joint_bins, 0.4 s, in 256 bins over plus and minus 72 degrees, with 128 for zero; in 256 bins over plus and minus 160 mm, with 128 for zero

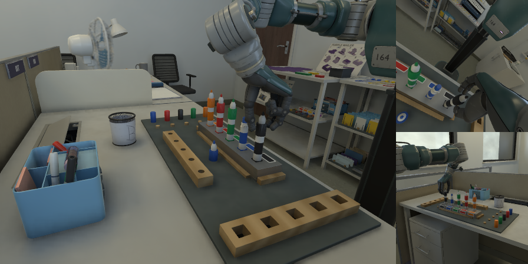R joints 96 14 -109 67 -48 99 52, 505 -6 131, 0 1 -100, -100 4 0, 34, tips 15 22 124, 23 71 125, 6 71 125, -10 40 66, -21 39 59. Torso joints 622. Base. Camera 840 393 304, -38 -85 -36, -92 40 3

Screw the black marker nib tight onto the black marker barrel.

134 116 122 139 98 141 65 90 128 128 128 128 128 128 128 128 128 128 128 128 128 128 128 128 128 128 128
